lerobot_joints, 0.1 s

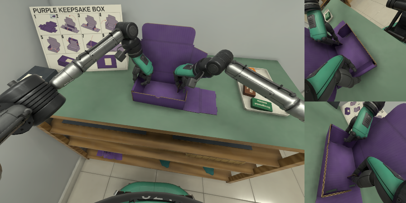R joints 55 44 -58 102 56 -56 2, 535 -97 45, 11 -2 -99, 69 72 6, 0, tips 13 42 124, 16 53 126, 6 45 62, -10 43 56, -22 42 50. L joints 68 19 -56 67 70 -92 -60, 549 88 52, 7 36 -93, 14 92 36, 6, tips 17 -34 125, 16 -64 122, 7 -45 63, -10 -43 56, -22 -42 51. Torso joints 274. Base. Head 3 47. Camera 113 3 471, 61 3 -79, 5 -100 -1
{"right_j1.pos": 55.0, "right_j2.pos": 44.0, "right_j3.pos": -58.5, "right_j4.pos": 102.1, "right_j5.pos": 56.4, "right_j6.pos": -56.5, "right_j7.pos": 2.4, "right_grip.pos": 0, "right_thumb_x.pos": 12.7, "right_thumb_y.pos": 41.6, "right_thumb_z.pos": 123.9, "right_index_x.pos": 16.4, "right_index_y.pos": 52.7, "right_index_z.pos": 125.9, "right_middle_x.pos": 6.4, "right_middle_y.pos": 44.6, "right_middle_z.pos": 62.4, "right_ring_x.pos": -10.3, "right_ring_y.pos": 43.1, "right_ring_z.pos": 55.7, "right_little_x.pos": -22.0, "right_little_y.pos": 41.9, "right_little_z.pos": 50.4, "left_j1.pos": 67.8, "left_j2.pos": 18.9, "left_j3.pos": -56.0, "left_j4.pos": 67.4, "left_j5.pos": 70.0, "left_j6.pos": -92.1, "left_j7.pos": -60.1, "left_grip.pos": 6, "left_thumb_x.pos": 16.7, "left_thumb_y.pos": -33.7, "left_thumb_z.pos": 125.5, "left_index_x.pos": 15.8, "left_index_y.pos": -64.1, "left_index_z.pos": 122.0, "left_middle_x.pos": 6.7, "left_middle_y.pos": -44.8, "left_middle_z.pos": 63.2, "left_ring_x.pos": -9.8, "left_ring_y.pos": -42.9, "left_ring_z.pos": 56.0, "left_little_x.pos": -22.0, "left_little_y.pos": -41.5, "left_little_z.pos": 50.8, "t1.pos": 274.1, "forward.pos": 0.0, "left.pos": 0.0, "turn_left.pos": 0.0, "pan.pos": 2.9, "tilt.pos": 47.1}

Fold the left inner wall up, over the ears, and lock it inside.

{"right_j1.pos": 55.5, "right_j2.pos": 43.2, "right_j3.pos": -58.6, "right_j4.pos": 101.0, "right_j5.pos": 57.0, "right_j6.pos": -56.6, "right_j7.pos": 1.8, "right_grip.pos": 0, "right_thumb_x.pos": 19.9, "right_thumb_y.pos": 71.7, "right_thumb_z.pos": 108.9, "right_index_x.pos": 22.8, "right_index_y.pos": 22.6, "right_index_z.pos": 110.0, "right_middle_x.pos": 6.4, "right_middle_y.pos": 44.6, "right_middle_z.pos": 62.4, "right_ring_x.pos": -10.4, "right_ring_y.pos": 43.3, "right_ring_z.pos": 55.6, "right_little_x.pos": -21.4, "right_little_y.pos": 41.5, "right_little_z.pos": 50.7, "left_j1.pos": 68.2, "left_j2.pos": 16.7, "left_j3.pos": -59.5, "left_j4.pos": 64.3, "left_j5.pos": 66.1, "left_j6.pos": -91.7, "left_j7.pos": -59.3, "left_grip.pos": 0, "left_thumb_x.pos": 18.3, "left_thumb_y.pos": -68.3, "left_thumb_z.pos": 110.5, "left_index_x.pos": 18.2, "left_index_y.pos": -48.1, "left_index_z.pos": 117.2, "left_middle_x.pos": 6.7, "left_middle_y.pos": -45.0, "left_middle_z.pos": 63.9, "left_ring_x.pos": -9.9, "left_ring_y.pos": -43.0, "left_ring_z.pos": 55.9, "left_little_x.pos": -21.0, "left_little_y.pos": -41.5, "left_little_z.pos": 50.9, "t1.pos": 272.7, "forward.pos": 0.1, "left.pos": 0.1, "turn_left.pos": 0.0, "pan.pos": 3.0, "tilt.pos": 47.1}
